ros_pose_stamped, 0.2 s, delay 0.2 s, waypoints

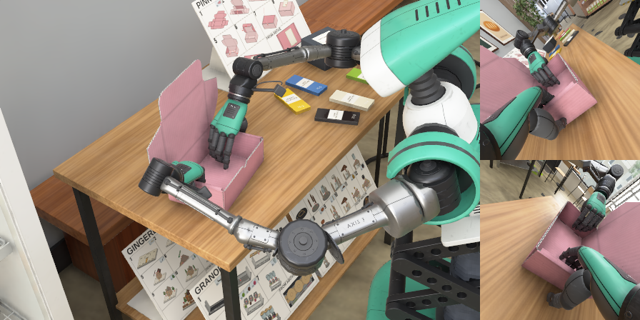R 610 -24 15, 6 0 -100, 25 97 2, 68, tips 15 9 124, 22 101 124, 4 82 124, -12 85 122, -27 87 109. L 652 184 35, 8 -20 -98, 21 96 -18, 4, tips 15 -39 122, 20 -57 125, 4 -58 124, -13 -59 122, -28 -60 110. Base. Camera 213 1254 1040, 22 -75 -62, -97 -24 -6
right_pose: {position: {x: 0.6096, y: -0.0236, z: 0.0152}, orientation: {x: 0.125, y: 0.992, z: 0.005, w: 0.031}}
right_gripper: {position: 0.0679}
right_thumb: {thumb_x: 0.0153, thumb_y: 0.0090, thumb_z: 0.1242}
right_index: {index_x: 0.0222, index_y: 0.1014, index_z: 0.1243}
right_middle: {middle_x: 0.0039, middle_y: 0.0825, middle_z: 0.1235}
right_ring: {ring_x: -0.0123, ring_y: 0.0845, ring_z: 0.1220}
right_little: {little_x: -0.0274, little_y: 0.0869, little_z: 0.1094}
left_pose: {position: {x: 0.6521, y: 0.1839, z: 0.0346}, orientation: {x: 0.101, y: 0.989, z: -0.098, w: 0.052}}
left_gripper: {position: 0.0037}
left_thumb: {thumb_x: 0.0151, thumb_y: -0.0392, thumb_z: 0.1222}
left_index: {index_x: 0.0196, index_y: -0.0573, index_z: 0.1246}
left_middle: {middle_x: 0.0042, middle_y: -0.0584, middle_z: 0.1240}
left_ring: {ring_x: -0.0129, ring_y: -0.0586, ring_z: 0.1219}
left_little: {little_x: -0.0281, little_y: -0.0604, little_z: 0.1101}
base: {forward: 0.0000, left: 0.0000, turn_left: 0.000}

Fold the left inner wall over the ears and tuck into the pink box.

right_pose: {position: {x: 0.6078, y: -0.0269, z: -0.0076}, orientation: {x: 0.124, y: 0.992, z: -0.027, w: 0.021}}
right_gripper: {position: 0.0498}
right_thumb: {thumb_x: 0.0147, thumb_y: 0.0093, thumb_z: 0.1244}
right_index: {index_x: 0.0212, index_y: 0.0781, index_z: 0.1252}
right_middle: {middle_x: 0.0049, middle_y: 0.0881, middle_z: 0.1277}
right_ring: {ring_x: -0.0123, ring_y: 0.0847, ring_z: 0.1220}
right_little: {little_x: -0.0274, little_y: 0.0868, little_z: 0.1094}
left_pose: {position: {x: 0.6548, y: 0.1839, z: 0.0349}, orientation: {x: 0.096, y: 0.989, z: -0.101, w: 0.053}}
left_gripper: {position: 0.0000}
left_thumb: {thumb_x: 0.0189, thumb_y: -0.0644, thumb_z: 0.1099}
left_index: {index_x: 0.0200, index_y: -0.0433, index_z: 0.1181}
left_middle: {middle_x: 0.0040, middle_y: -0.0524, middle_z: 0.1211}
left_ring: {ring_x: -0.0117, ring_y: -0.0527, ring_z: 0.1197}
left_little: {little_x: -0.0270, little_y: -0.0563, little_z: 0.1092}
base: {forward: 0.0000, left: -0.0001, turn_left: 0.000}
